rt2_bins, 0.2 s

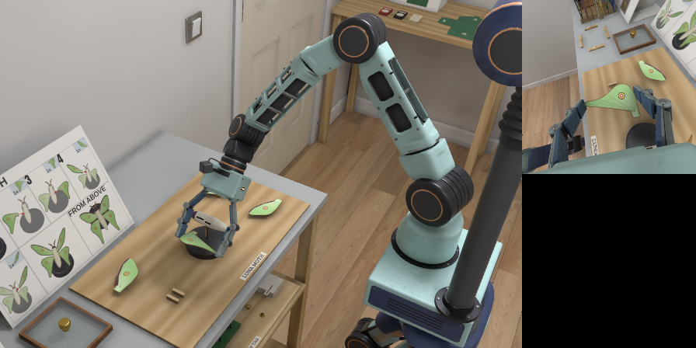R 492 207 934, 2 67 -74, 100 -4 -1, 103. Base. Camera -106 1053 1920, 37 -70 -60, -86 -50 5

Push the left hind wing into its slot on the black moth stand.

0 128 107 129 137 128 128 87 128 128 128
